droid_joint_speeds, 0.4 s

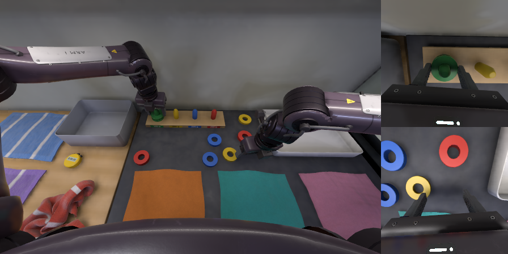R joints 123 61 -127 135 -70 -3 152, 378 -225 37, 17 2 -99, 14 -99 0, 80. L joints 111 29 -119 88 -66 11 144, 577 156 51, 17 -2 -98, -8 -100 0, 59. Torso joints 638. Base. Head 0 52. Camera 131 -1 521, 61 0 -79, 0 -100 0

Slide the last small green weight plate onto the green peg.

[0.00, 0.00, 0.00, 0.00, 0.00, 0.00, 0.00, 0.27, -0.05, -0.01, -0.01, -0.02, 0.03, -0.03, -0.01, 0.55, 0.000, 0.000, 0.000, 0.000, 0.00, 0.00]
